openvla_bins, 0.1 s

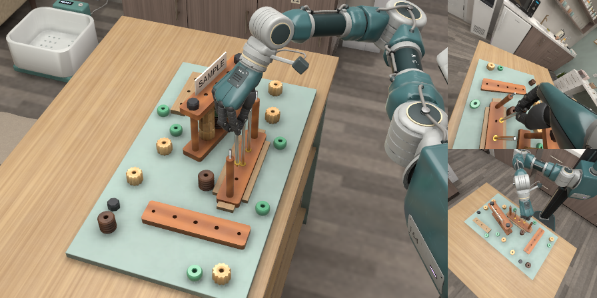R 29 -49 1242, 1 69 72, -74 49 -46, 0, tips 15 41 125, 24 53 126, 6 54 126, -10 41 61, -21 40 56. Base. Camera 1064, 0 -69 -72

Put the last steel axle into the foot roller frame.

128 133 133 129 127 127 0 128 128 128 128 128 128 128 128 128 128 128 128 128 128 128 128 128 128
